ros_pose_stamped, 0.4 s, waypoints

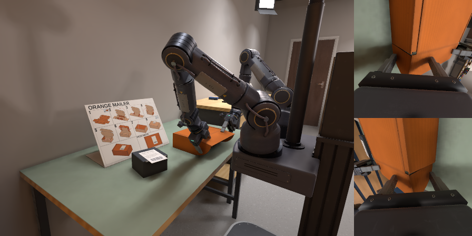R 341 -139 61, 0 74 -67, 0 -67 -74, 85. L 342 90 67, 1 -63 -77, 0 -77 63, 85. Base. Camera -134 883 415, 63 -75 -23, -76 -65 2
right_pose: {position: {x: 0.3412, y: -0.1385, z: 0.0614}, orientation: {x: -0.914, y: 0.002, z: -0.001, w: 0.407}}
right_gripper: {position: 0.0847}
left_pose: {position: {x: 0.3418, y: 0.0895, z: 0.0671}, orientation: {x: 0.942, y: 0.001, z: 0.003, w: 0.336}}
left_gripper: {position: 0.0852}
base: {forward: 0.0000, left: 0.0000, turn_left: 0.000}

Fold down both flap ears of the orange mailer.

right_pose: {position: {x: 0.3413, y: -0.1395, z: 0.0631}, orientation: {x: -0.925, y: 0.003, z: 0.000, w: 0.379}}
right_gripper: {position: 0.0843}
left_pose: {position: {x: 0.3417, y: 0.0905, z: 0.0691}, orientation: {x: 0.953, y: 0.003, z: 0.002, w: 0.304}}
left_gripper: {position: 0.0845}
base: {forward: 0.0000, left: -0.0001, turn_left: 0.000}
